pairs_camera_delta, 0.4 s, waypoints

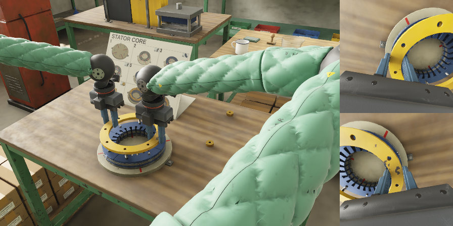R -45 80 931, 3 83 56, 86 26 -43, 31. L -210 32 1014, 3 83 55, 86 26 -44, 31. Base. Camera 677, -3 -83 -56

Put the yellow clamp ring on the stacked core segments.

R: position x=+2 y=+7 z=+4 rotation rx=+0.1 ry=-0.4 rz=+0.0 grip=-11 | L: position x=+0 y=+7 z=+6 rotation rx=+0.4 ry=-0.7 rz=-0.2 grip=-11 | base forward=+0 left=+0 turn_left=+0.0
